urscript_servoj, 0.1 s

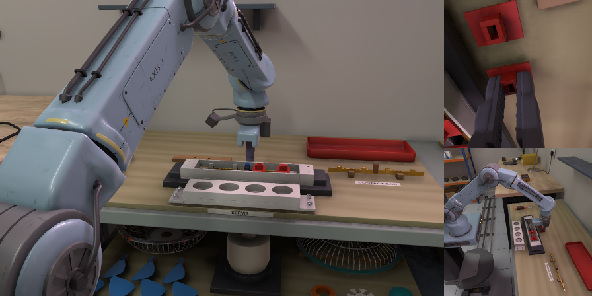R joints 13 49 -2 75 -16 65 57, 661 -154 36, 0 0 -100, 100 0 0, 11. Torso joints 430. Base. Camera -241 -236 367, 94 15 -32, 16 -99 -1
servoj([0.2311, 0.8565, -0.0335, 1.3131, -0.2830, 1.1422, 0.9918])
rq_move(215)
set_torso([0.430])
set_base([0.000, 0.000, 0.0000])

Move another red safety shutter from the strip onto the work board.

servoj([0.2308, 0.8629, -0.0339, 1.3198, -0.2764, 1.1240, 0.9979])
rq_move(255)
